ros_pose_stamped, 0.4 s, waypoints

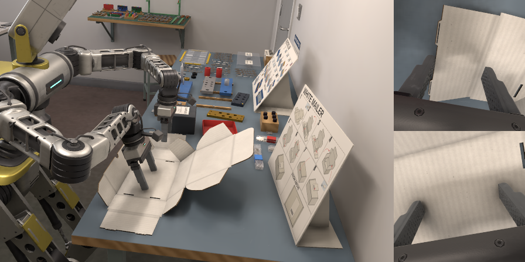R 421 -74 17, 36 -1 -93, -1 -100 0, 100. L 426 176 44, 0 -1 -100, -1 -100 1, 63. Base. Camera 653 -1108 677, -8 90 -43, 99 12 7
right_pose: {position: {x: 0.4208, y: -0.0739, z: 0.0173}, orientation: {x: 0.983, y: -0.006, z: 0.182, w: 0.002}}
right_gripper: {position: 0.1001}
left_pose: {position: {x: 0.4263, y: 0.1757, z: 0.0441}, orientation: {x: 1.000, y: -0.007, z: 0.001, w: 0.007}}
left_gripper: {position: 0.0633}
base: {forward: 0.0000, left: 0.0000, turn_left: 0.000}

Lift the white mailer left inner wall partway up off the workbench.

right_pose: {position: {x: 0.4217, y: -0.0710, z: 0.0014}, orientation: {x: 0.985, y: -0.005, z: 0.173, w: -0.001}}
right_gripper: {position: 0.1000}
left_pose: {position: {x: 0.4264, y: 0.1519, z: 0.0755}, orientation: {x: 0.992, y: -0.011, z: 0.001, w: 0.122}}
left_gripper: {position: 0.0528}
base: {forward: -0.0001, left: -0.0001, turn_left: 0.000}
